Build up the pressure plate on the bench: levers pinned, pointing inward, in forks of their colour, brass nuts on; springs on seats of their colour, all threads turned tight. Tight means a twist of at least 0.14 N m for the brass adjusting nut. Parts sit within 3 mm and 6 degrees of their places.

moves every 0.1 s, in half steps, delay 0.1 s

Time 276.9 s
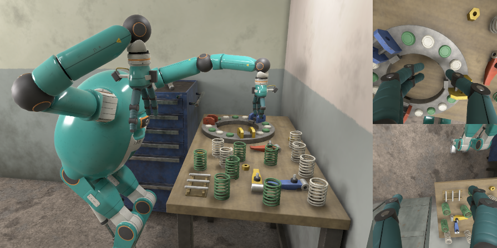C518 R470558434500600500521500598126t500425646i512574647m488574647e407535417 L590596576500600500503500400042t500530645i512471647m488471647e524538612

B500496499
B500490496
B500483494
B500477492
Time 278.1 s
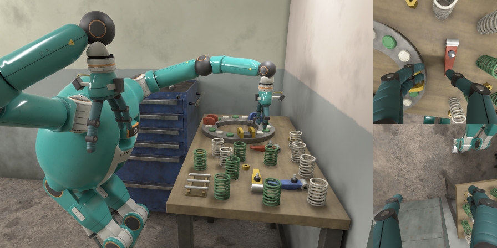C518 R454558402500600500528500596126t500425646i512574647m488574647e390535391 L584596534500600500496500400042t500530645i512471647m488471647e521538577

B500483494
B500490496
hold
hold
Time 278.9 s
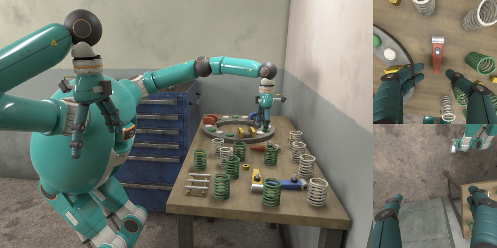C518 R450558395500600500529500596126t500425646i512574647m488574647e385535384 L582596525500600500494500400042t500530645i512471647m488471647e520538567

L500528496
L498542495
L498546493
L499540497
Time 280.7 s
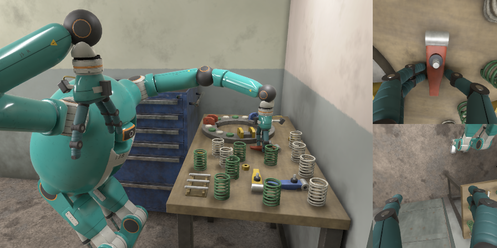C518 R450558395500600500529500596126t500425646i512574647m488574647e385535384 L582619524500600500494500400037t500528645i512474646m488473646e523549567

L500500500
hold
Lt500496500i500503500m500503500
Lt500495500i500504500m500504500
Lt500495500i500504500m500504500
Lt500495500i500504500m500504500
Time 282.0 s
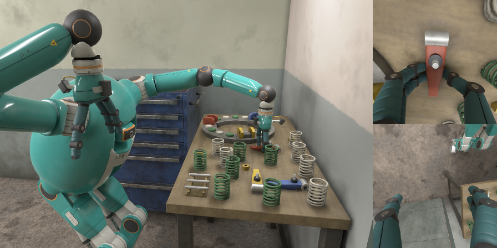C518 R450558395500600500529500596126t500425646i512574647m488574647e385535384 L582619524500600500494500400025t500521645i512478646m488480646e523549567

L499478502498486499500
L497456507500472500500
L490428522501450498500
L480408542501430498500e481432551
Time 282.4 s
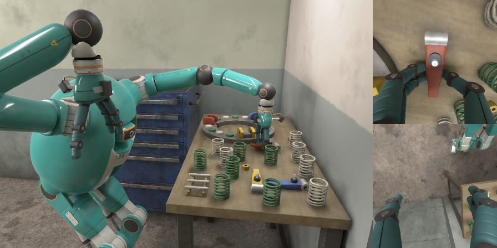C518 R450558395500600500529500596126t500425646i512574647m488574647e385535384 L582615525500600500505500400024t500520645i512478646m488480646e522546568

L469414565501418498500e473428573
L461438581501414498500e467440588
L457462591501410498500e462454595
L455474590501410498500
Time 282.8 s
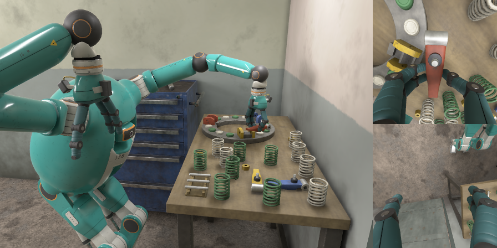C518 R450558395500600500529500596126t500425646i512574647m488574647e385535384 L576599538501600500559500419024t500520645i512478646m488480646e517533583

L455484590503410499500
L455490590502410501500
L458492589502410501500
L458492589502410501500
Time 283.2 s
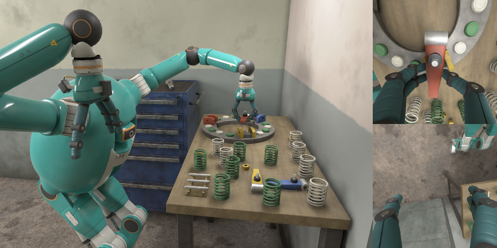C518 R450558395500600500529500596126t500425646i512574647m488574647e385535384 L566596557501600501596499473024t500520645i512478646m488480646e508528603

L455492590502410501500e454518577
L454494594504410501500e449530579
L455496598504410501500e445530573
L455498598501412503500
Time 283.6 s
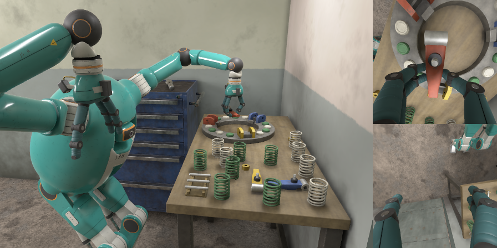C518 R450558395500600500529500596126t500425646i512574647m488574647e385535384 L558595575500600502595500532024t500520645i512478646m488480646e497531620

L455506592501422503500
L460516579501434503500
L473520554502452501500
L487522529502470501500
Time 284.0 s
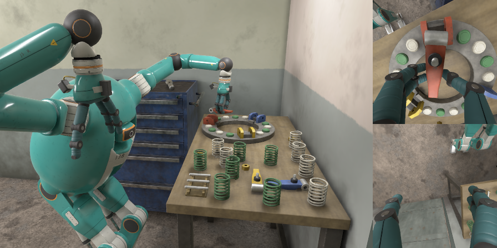C518 R450558395500600500529500596126t500425646i512574647m488574647e385535384 L547597597497600501555501584024t500520645i512478646m488480646e484538634

L496514511501486503500i500528488m500525490
hold
hold
hold
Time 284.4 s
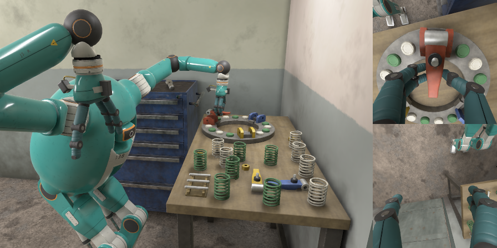C518 R450558395500600500529500596126t500425646i512574647m488574647e385535384 L545601601496600501542501591024t500520645i512478646m488480646e481540636

L501508498
L501520498499500502500
L500530500499500504500
L500534500
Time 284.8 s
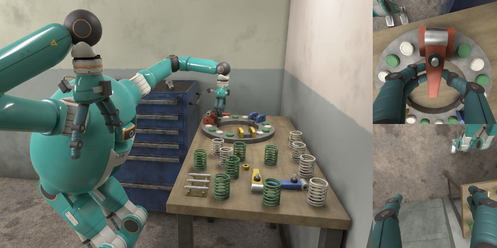C518 R450558395500600500529500596126t500425646i512574647m488574647e385535384 L545603601496600501542501591024t500520645i512478646m488480646e482540636

L500530500
L500520500
L500508500
hold
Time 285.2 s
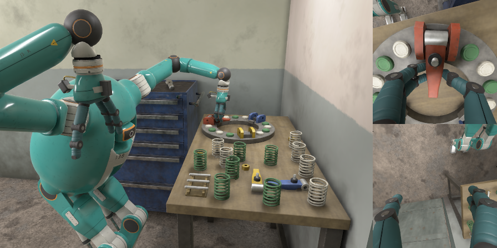C518 R450558395500600500529500596126t500425646i512574647m488574647e385535384 L545610601495600500542502591024t500520645i512478646m488480646e483540635

hold
L498500499498500499500t500475489i500522492m500519493
L498502499t500491497i500508498m500507498
Lt500501500i500499500m500499500
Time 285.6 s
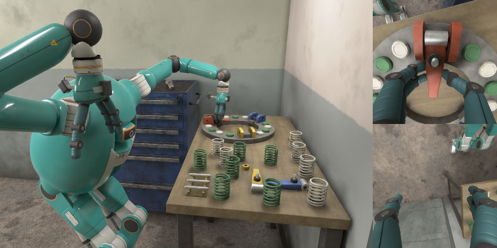C518 R450558395500600500529500596126t500425646i512574647m488574647e385535384 L545611601495600500542502591024t500520645i512478646m488480646e483541635

L500498500t500502500i500498500m500498500
L500496500t500503500i500497500m500497500
L500490500t500503500i500496500m500496500
L499476502t500506500i500496500m500495500
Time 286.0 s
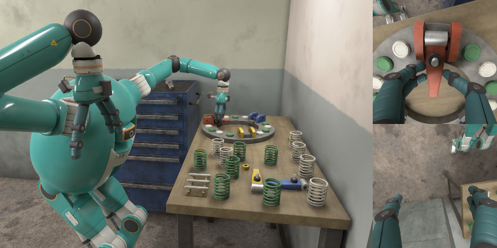C518 R450558395500600500529500596126t500425646i512574647m488574647e385535384 L545610601495600499542503591031t500524645i512475647m488477646e483541635

L498462493500504500500i500498500
L491456456500522500500t500503500
L480458416502544501500t500501500
L472470391502556501500
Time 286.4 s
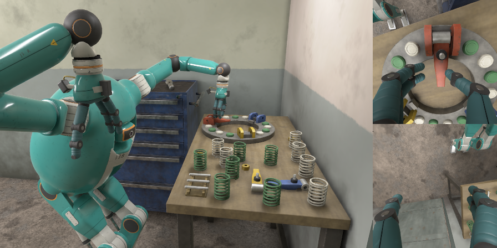C518 R450558395500600500529500596126t500425646i512574647m488574647e385535384 L544603597495600499548503587039t500529645i512472647m488473646e483540635

L469482379500562500500
L467490377498566499500e543468454
L469492377498568499500
L469492377497570501500
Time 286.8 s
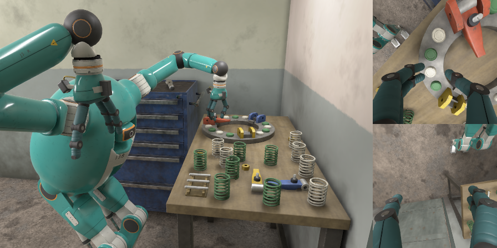C518 R450558395500600500529500596126t500425646i512574647m488574647e385535384 L537598569497600503586501552039t500529645i512472647m488472646e491534627

L469494377497572501500
L469494377497574501500e550470418
L469494377498576499500e546470411
L469492377498578499500e543478407
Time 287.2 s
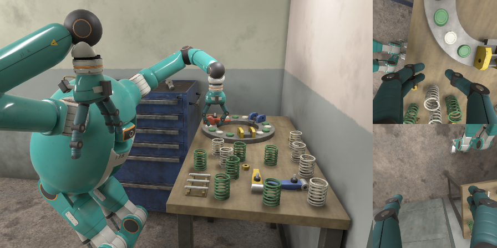C518 R450558395500600500529500596126t500425646i512574647m488574647e385535384 L531596542498600504600502499039t500529645i512472647m488472646e503528611

L467494378497578501500e538486403
L469494379497576501500e534490399
L469492379497576501500e529496395
L469492377497576501500e522500391
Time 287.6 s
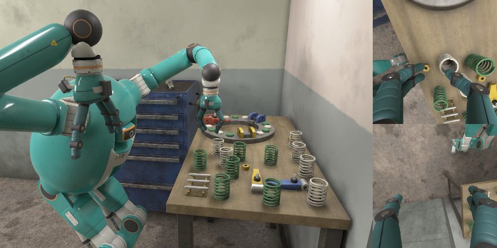C518 R450558395500600500529500596126t500425646i512574647m488574647e386535384 L525595519500600503586502450039t500529645i512472647m488472646e512524589

L469494377497574501500e516506390
L469494377497572501500e507510390
L469500379497570501500e501516389
L470514382497568501500e495526387
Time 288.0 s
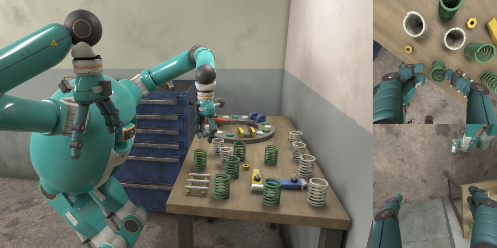C518 R450558395500600500529500596126t500425646i512574647m488574647e386535384 L517594489500600502540502409039t500529645i512472647m488472646e515525564

L472528387497564501500e491534394
L477550408497558501500
L482566434497548501500
L492562465498534499500
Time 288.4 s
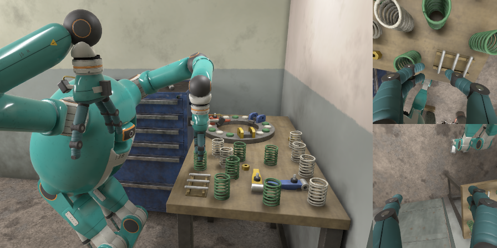C518 R450558395500600500529500596126t500425646i512574647m488574647e385535384 L511602466500600501495501400039t500529645i512472647m488472646e513532541

L499544487498522499500
L499524497
hold
hold
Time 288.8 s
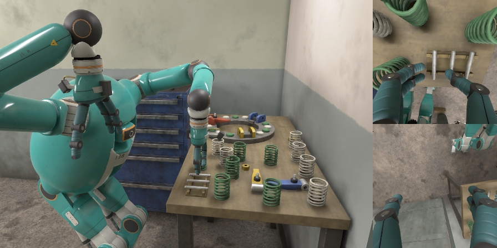C518 R450558395500600500529500596126t500425646i512574647m488574647e385535384 L510610463500600501482501402039t500529645i512472647m488472646e514539536

hold
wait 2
L502506501t500492500i500509499m500507500
L503512503t500489500i500512499m500511500
L503514503t500497499i500503499m500502500
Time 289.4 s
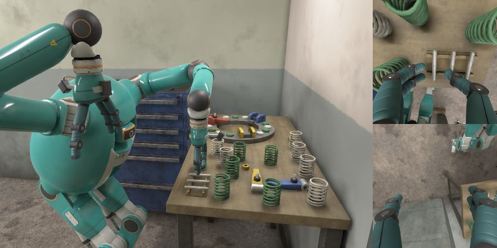C518 R450558395500600500529500596126t500425646i512574647m488574647e385535384 L511611463500600501482501402033t500526645i512475647m488475646e514539536

L502514501498500499500t500487495i500510497m500510497
L500514500t500497500i500503500m500504500
L499514502t500488497i500509498m500509498
L500514500t500503503i500499502m500499502
